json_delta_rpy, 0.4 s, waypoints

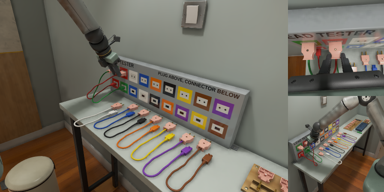R 656 131 148, 50 1 -86, 4 -100 0, 26. Camera 154 -543 403, 66 63 -41, 70 -71 4

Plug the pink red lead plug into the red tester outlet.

{"arm": {"position": {"x": -1.5, "y": 0.9, "z": 1.0}, "grip": 0.34}}
